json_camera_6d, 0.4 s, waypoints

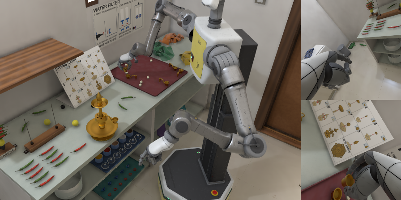R -190 -239 2116, 0 59 81, -99 -10 8, 27, tips 15 28 134, 26 71 135, 6 73 135, -11 47 60. L 24 275 1233, 2 81 58, 94 -21 25, 0, tips 27 -85 102, 31 -119 131, 6 -43 70, -11 -41 64. Base. Camera 1189, 2 -80 -60
{"right": {"position": [-0.190, -0.239, 2.116], "rotation": [-0.127, 0.803, -0.582, -0.992, -0.102, 0.076], "gripper": 0.027, "thumb": [0.015, 0.028, 0.134], "index": [0.026, 0.071, 0.135], "middle": [0.006, 0.073, 0.135], "ring": [-0.011, 0.047, 0.060]}, "left": {"position": [0.024, 0.275, 1.233], "rotation": [-0.327, -0.545, 0.772, 0.945, -0.209, 0.252], "gripper": 0.000, "thumb": [0.027, -0.085, 0.102], "index": [0.031, -0.119, 0.131], "middle": [0.006, -0.043, 0.070], "ring": [-0.011, -0.041, 0.064]}, "base": [0.000, 0.000, 0.000]}

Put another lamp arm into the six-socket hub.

{"right": {"position": [-0.170, -0.185, 2.015], "rotation": [-0.054, 0.815, -0.576, -0.998, -0.052, 0.020], "gripper": 0.013, "thumb": [0.014, 0.045, 0.129], "index": [0.025, 0.064, 0.133], "middle": [0.007, 0.064, 0.132], "ring": [-0.011, 0.047, 0.060]}, "left": {"position": [0.023, 0.275, 1.233], "rotation": [-0.327, -0.546, 0.771, 0.945, -0.210, 0.251], "gripper": 0.000, "thumb": [0.027, -0.085, 0.103], "index": [0.031, -0.118, 0.131], "middle": [0.006, -0.043, 0.069], "ring": [-0.011, -0.041, 0.065]}, "base": [0.000, 0.000, 0.000]}
